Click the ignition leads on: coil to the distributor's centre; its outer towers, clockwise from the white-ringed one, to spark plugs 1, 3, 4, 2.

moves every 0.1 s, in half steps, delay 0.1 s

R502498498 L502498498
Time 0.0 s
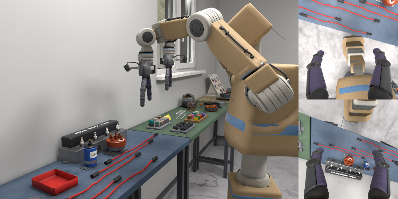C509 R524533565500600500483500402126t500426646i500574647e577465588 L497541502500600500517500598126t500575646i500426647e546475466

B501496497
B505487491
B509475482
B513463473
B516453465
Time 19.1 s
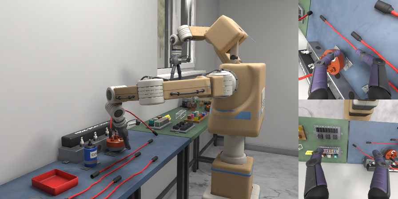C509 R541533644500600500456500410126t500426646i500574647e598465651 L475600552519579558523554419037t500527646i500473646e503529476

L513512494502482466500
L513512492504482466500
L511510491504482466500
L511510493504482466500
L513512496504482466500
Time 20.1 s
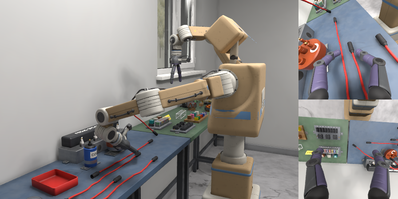C509 R541533644500600500456500410126t500426646i500574647e598465652 L480607549540555573576524440037t500527646i500473646e502540481

L512508500504482466500
L510510501502482466500
L509510505502482470500
L507504505500488482500
L506498503501496494500
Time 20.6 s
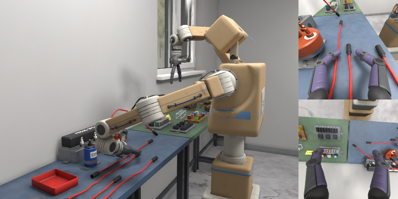C509 R541533644500600500456500410126t500426646i500574647e598465652 L482610549542541581589501454037t500527646i500473646e503547485

L506496501
hold
hold
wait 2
L511510511t500495500i500505500
L517524522502502500500
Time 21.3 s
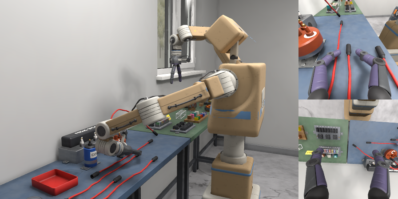C509 R541533644500600500456500410126t500426646i500574647e598465652 L482611549541540582589500455037t500527646i500473646e503548485

L515522522t500495500i500505500
L512514516t500495500i500505500
L509506509t500495500i500505500
Lt500495500i500505500
Lt500495500i500505500
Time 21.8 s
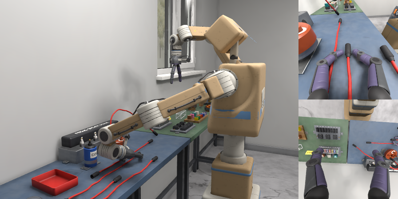C509 R541533644500600500456500410126t500426646i500574647e598465652 L484616554542539582589500454021t500518646i500481647e504552488

Lt500495500i500505500
Lt500495500i500505500
Lt500497499i500505498
Lt500489495i500517493
Lt500482490i500527485
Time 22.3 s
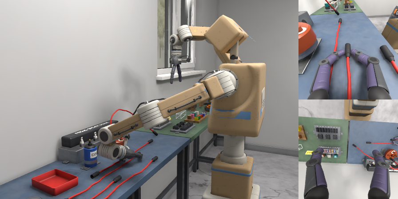C509 R541533644500600500456500410126t500426646i500574647e598465652 L484616554542539582589500454013t500514646i500485647e504552488

Lt500485493i500522490
Lt500492497i500513495
hold
hold
L500476500500502502500t500486493i500521490
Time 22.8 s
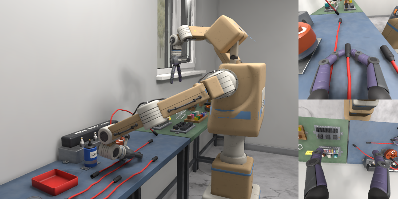C509 R541533644500600500456500410126t500426646i500574647e598465652 L484616554542539582589500454011t500514646i500485646e504552488

L496456501497506508500t500479489i500530483
L492440503494512515500i500531483
L487428506491518521500t500479489i500532482
L485426508489522525500i500532483
L487434510488522529500
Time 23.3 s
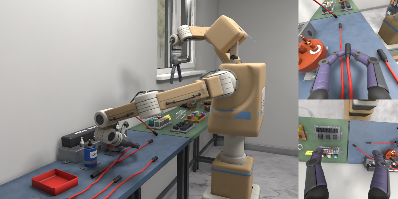C509 R541533644500600500456500410126t500426646i500574647e598465652 L481603554545549575583509445010t500513645i500486646e501543487

L489446511490522529500t500475486i500537477
L490450511490522527500t500479489i500532483
L490454513490522529500
L492460513490522529500
L492466511490522529500
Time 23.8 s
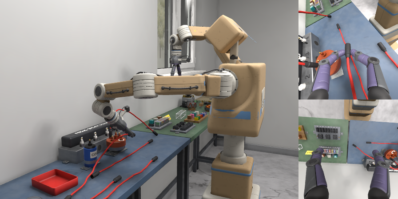C509 R541533644500600500456500410126t500426646i500574647e598465652 L476590556543567560565523428010t500513645i500486646e498526492

L494468513490522529500
L494470513490520529500
L494472511490520529500
L496476512490522529500
L496476514490522529500
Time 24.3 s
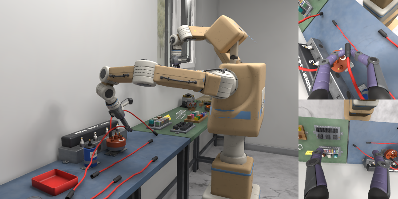C509 R541533644500600500456500410126t500426646i500574647e598465652 L473583559533583546541531414010t500513645i500486646e498515497

L496478512490522529500
L496482512490522529500
L496482512490522529500
L498482512492520529500
L496484512492520529500e509472511
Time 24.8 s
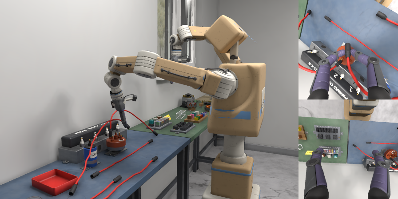C509 R541533644500600500456500410126t500426646i500574647e598465652 L471578562517593533513531406010t500513645i500486646e500506502

L496486512492520527500
L498488512490522529500
L498490512490522529500
L497490510492522529500
L497492510492522529500
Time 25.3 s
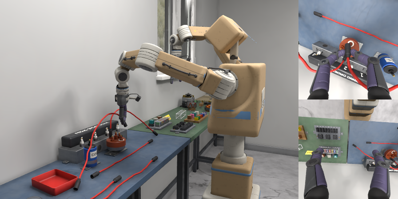C509 R541533644500600500456500410126t500426646i500574647e598465651 L468576565497597524487523404010t500513645i500486646e502500503

L497492510490522529500
L499494510490520527500
L499494510492522529500
L495496509492522527500
L486502512493518523500
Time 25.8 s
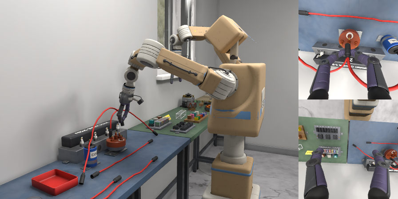C509 R541533644500600500456500410126t500426646i500574647e598465651 L466575567475595519462508408010t500513645i500486646e503496505

L476508515494512517500
L472518516497506510500
L472522516
L483514510
L498502502
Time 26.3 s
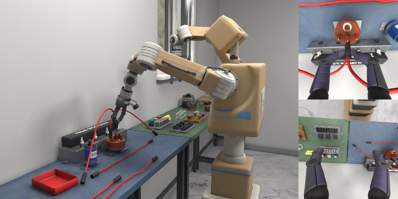C509 R541533644500600500456500410126t500426646i500574647e598465651 L459579571467593518454501411010t500513645i500486646e502499510

hold
hold
hold
hold
hold
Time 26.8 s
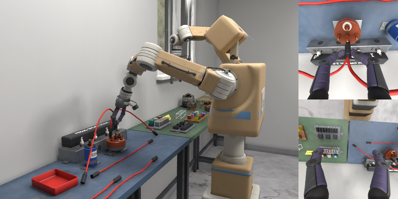C509 R541533644500600500456500410126t500426646i500574647e598465651 L458580571466592518455501411010t500513645i500486646e502499511

hold
hold
L502508502500500502500
L501520504499500504500
L502520502
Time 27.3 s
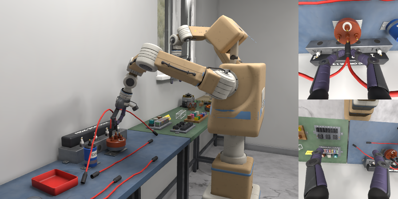C509 R541533644500600500456500410126t500426646i500574647e598465651 L458581572465592518454500411010t500513645i500486646e502500511

L502516500
L502514498
L504512499
L504514501e499506508
L502516500
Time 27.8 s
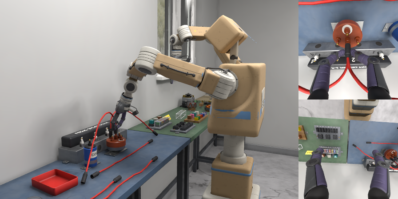C509 R541533644500600500456500410126t500426646i500574647e598465651 L458586572465592518455500411010t500513645i500486646e501503512

L504522501t500475486i500537477
L504526499t500471483i500543471
L504530499t500467479i500547464
L502536498t500464474i500551458
L504534499t500461471i500553452
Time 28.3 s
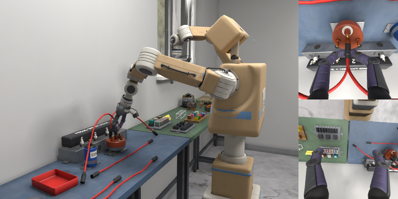C509 R541533644500600500456500410126t500426646i500574647e598465651 L458589572464591518455500411009t500512644i500486645e501504512

Lt500459469i500554450
L502514500
L502502500
L502500500
hold
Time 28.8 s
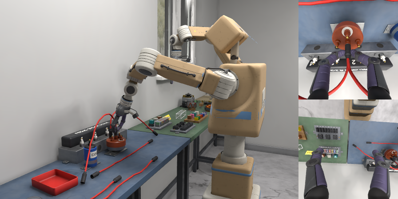C509 R541534644500600500456500410126t500426646i500574647e598465651 L458589572465592518455500411009t500512644i500487644e500505512

hold
hold
hold
L504500501t500467478i500546466
L504498501t500488494i500519492
L502496500t500501500i500500501
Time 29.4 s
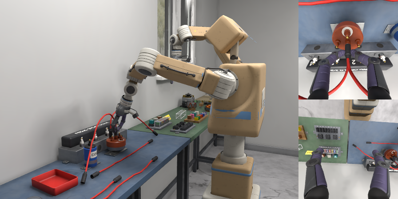C509 R541533644500600500456500410126t500426646i500574647e598465651 L458589572465592518455500411009t500512644i500487645e501504512

L504492499t500503500i500497500
L513480494t500504500i500496500
L524466489t500511500i500489500
L541462481t500511501i500488501
L550466472498502500500i500492501
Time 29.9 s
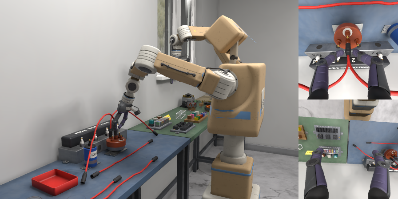C509 R541533644500600500456500410126t500426646i500574647e598465651 L461584570464592518455500411027t500522645i500479645e501502510

L545478462494508497500t500503501e510476471
L534490454488516496500
L514500437483524494500
L499504419479528493500
L490506410477528493500
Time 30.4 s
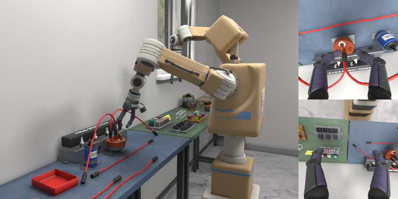C509 R541533644500600500456500410126t500426646i500574647e598465651 L470582556470594514442493419037t500527646i500473646e504497499

L486508407477530493500
L482508411479530493500
L479510415479530493500e505500476
L475510416477530493500e500508486
L472510420477530493500e495518489
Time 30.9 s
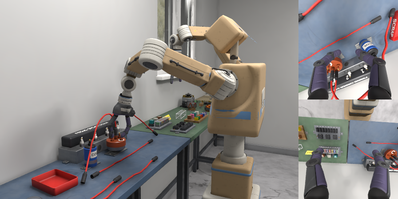C509 R541533644500600500456500410126t500426646i500574647e598465651 L464585531478598502421483441037t500527646i500473646e505497488

L472514422477530493500
L471514430477530493500
L468514433477530493500
L466514437479530493500
L465516441477530493500e484522528
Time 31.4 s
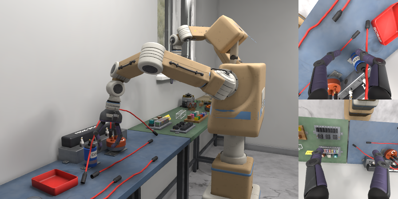C509 R541533644500600500456500410126t500426646i500574647e598465651 L455589511484598486407481470037t500527646i500473646e504501486

L467518447477530493500e484526532
L466520455477530493500e483530540
L465522459477528493500e482538546
L467524463477528493500e482546548
L470528470477530493500e484552548
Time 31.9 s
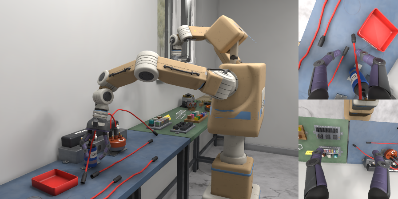C509 R541533644500600500456500410126t500426646i500574647e598465652 L445596496487595470401486500037t500527646i500473646e500508495

L477532477479528493500e486558545
L484534484480522495500
L493520491488512498500
hold
hold
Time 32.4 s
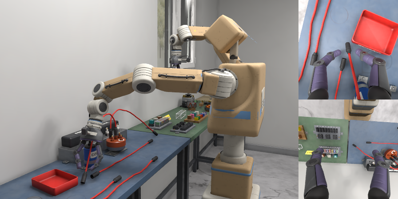C509 R541533644500600500456500410126t500426646i500574647e598465652 L439603491485590459402493520037t500527646i500473646e497520505

hold
L504498501
hold
L506496501
hold
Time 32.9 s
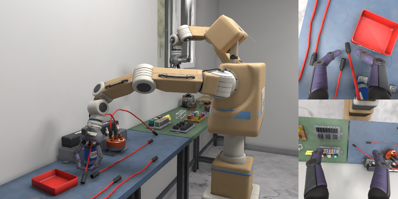C509 R541533644500600500456500410126t500426646i500574647e598465652 L439604491485590459402493520037t500527646i500473646e497520505

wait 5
L506496501
hold
hold
L503516496498500500500t500496500i500504500
L501534494496500499500
L501534494t500496500i500504500
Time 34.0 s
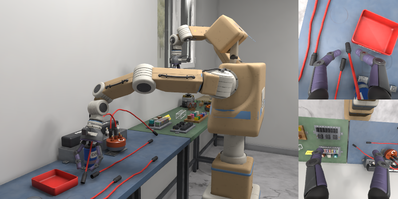C509 R541533644500600500456500410126t500426646i500574647e598465652 L439605491485590458402493520036t500526646i500474646e497521505

L501522494t500496500i500504500
L504510497t500496500i500504500
Lt500496500i500504500
Lt500496500i500504500
L504496501t500496500i500504500
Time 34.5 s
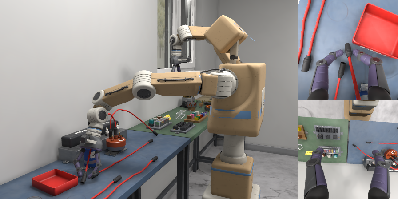C509 R541533644500600500456500410126t500426646i500574647e598465652 L438611490485589457402494521022t500519646i500480646e497527507

Lt500496500i500504500
Lt500496500i500504500
Lt500496500i500504500
Lt500496499i500506498
Lt500489495i500518492
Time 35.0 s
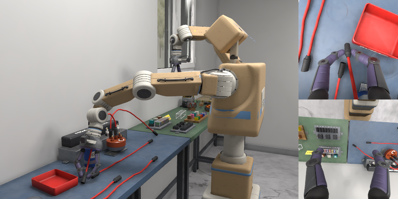C509 R541533644500600500456500410126t500426646i500574647e598465652 L438611490485589457402494521014t500515646i500484647e497527508

Lt500482491i500528485
Lt500481490i500529484
Lt500480490i500530484
L506492499t500476487i500536479
L508482501510498503500t500464475i500550459e498490471
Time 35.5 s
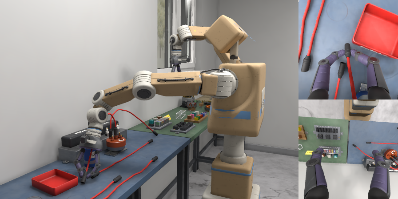C509 R541533644500600500456500410126t500426646i500574647e598465652 L438611490485589457402494521010t500513645i500486646e497527508

L510472503519494507500t500459468i500554448e502474442
L510466503525492507500i500554448e507464434
L511464508529492508500
L510460513531490508500t500461470
L510460517531488506500
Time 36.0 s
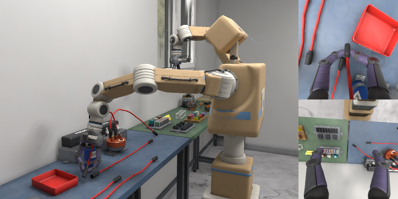C509 R541533644500600500456500410126t500426646i500574647e598465651 L439605491482594473402485514009t500511644i500486645e499519492

L510458519531486506500
L509456523531486506500
L507452527531486506500
L506448531532484504500
L505446535528482502500
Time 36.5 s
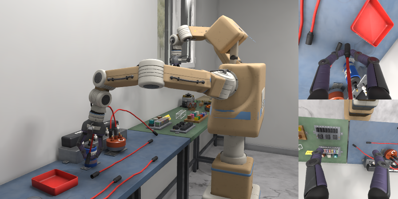C509 R541533644500600500456500410126t500426646i500574647e598465651 L440594498477597499403477495009t500511644i500486645e504514476

L505442539528482500500
L502440545529482498500
L502440549529480496500
L499438554527480493500
L495446556525482491500e492476531
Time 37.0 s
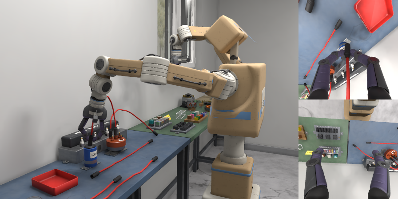C509 R541533644500600500456500410126t500426646i500574647e598465651 L440579509476595521406482472009t500511644i500486645e507511473

L488468559519486492500e486480543
L484492556513492494500
L486512547i500555447
L492520533
L498514518
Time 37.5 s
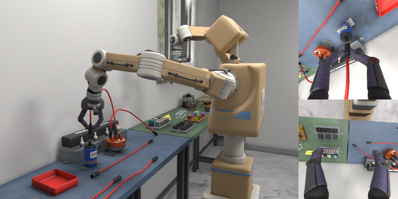C509 R541533644500600500456500410126t500426646i500574647e598465652 L436573524479592533409494460009t500511644i500486645e503508483

hold
hold
hold
hold
hold
hold
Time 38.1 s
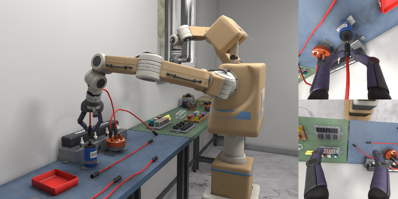C509 R541533644500600500456500410126t500426646i500574647e598465652 L436576527479592533409493460009t500511644i500486645e502509484

L502502502503500496500
L500508502505500495500
L499512504505500493500
L501512504505500493500
L502510502
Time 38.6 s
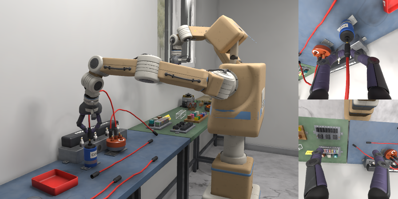C509 R541533644500600500456500410126t500426646i500574647e598465652 L435578527483592536408499460009t500511644i500486645e501510488

L504512501
L506512501
L506512501
L506514501
L504516501
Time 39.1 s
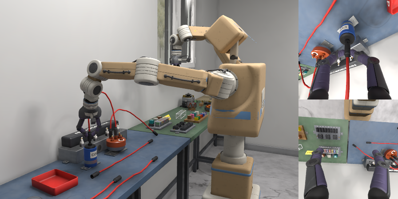C509 R541533644500600500456500410126t500426646i500574647e598465652 L435582527484592537408500460009t500511644i500486645e500513489

L504520501
L504524501
L504530501t500462472
L504534499t500462470i500555448
L504528501
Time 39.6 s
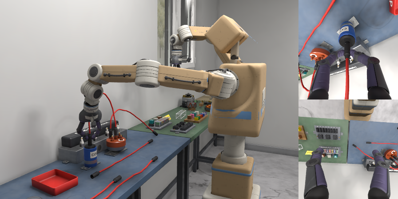C509 R541533644500600500456500410126t500426646i500574647e598465651 L435585527483591538408500460008t500510643i500485645e500515488

L506526501
L506514501t500462471i500555450
L504502499
L504500501
hold
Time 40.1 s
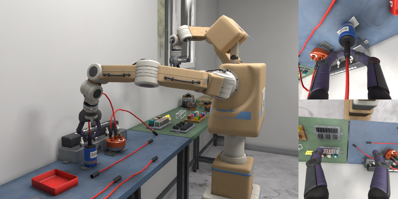C509 R540534644500600500456500410126t500426646i500574647e598465651 L435585527484591537408500460009t500510643i500485644e500515489

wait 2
L504500501t500469480i500547466
L504498501t500489495i500519492
Lt500501500i500500501
L506494499t500503500i500498500
L509480491t500504500i500496500
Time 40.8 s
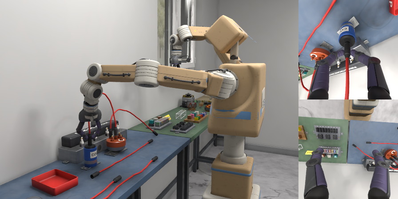C509 R541533644500600500456500410126t500426646i500574647e598465651 L435585527484591537408500460013t500513643i500483646e500515489

L513466478t500511501i500491500
L521460460t500512502i500489500
L531468446i500493501
L540486439
L549508438t500502501
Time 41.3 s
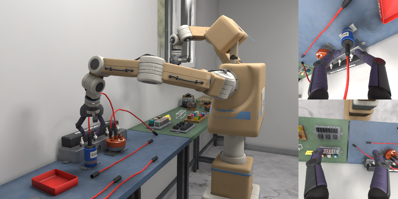C509 R541533644500600500456500410126t500426646i500574647e598465652 L439578517484591537408500460036t500526645i500473646e503511480

L560532441497500494500
L566550446493498489500
L558546457494486485500
L545534466494472481500
L531522476498466484500
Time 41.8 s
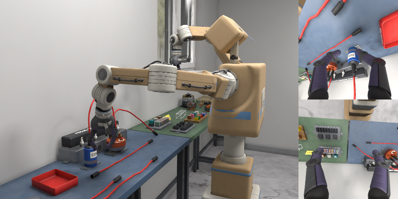C509 R541533644500600500456500410126t500426646i500574647e598465652 L454588502489594533412506453038t500527646i500473647e512517462

L525518481500464486500
L520514483500462488500
L518512486499462490500
L518510488499462490500
L517508490499462490500
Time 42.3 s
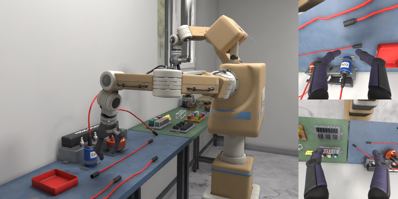C509 R541533644500600500456500410126t500426646i500574647e598465652 L459594497490595528435515425038t500527646i500473647e515520457

L515508492499460492500
L513508492499462494500
L513506492499462492500
L513506494499462492500e502498498
L513506494499460492500e502496498
